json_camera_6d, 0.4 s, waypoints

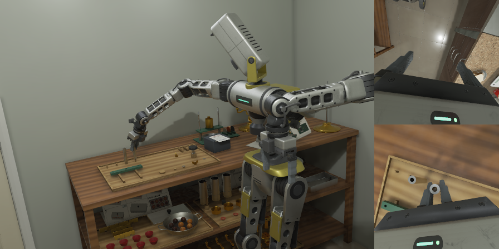R -302 134 2081, -30 80 52, 58 -28 77, 17. L 277 146 1116, 9 96 28, 42 22 -88, 110. Base. Camera 774, -9 -96 -28
{"right": {"position": [-0.302, 0.134, 2.081], "rotation": [-0.760, -0.529, 0.378, 0.576, -0.277, 0.769], "gripper": 0.017}, "left": {"position": [0.277, 0.146, 1.116], "rotation": [0.903, -0.194, 0.383, 0.420, 0.218, -0.881], "gripper": 0.110}, "base": [0.000, 0.000, 0.000]}

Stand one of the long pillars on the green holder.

{"right": {"position": [-0.305, 0.100, 2.071], "rotation": [-0.760, -0.529, 0.378, 0.576, -0.278, 0.769], "gripper": 0.008}, "left": {"position": [0.277, 0.146, 1.116], "rotation": [0.903, -0.193, 0.383, 0.420, 0.218, -0.881], "gripper": 0.110}, "base": [0.000, 0.000, 0.000]}
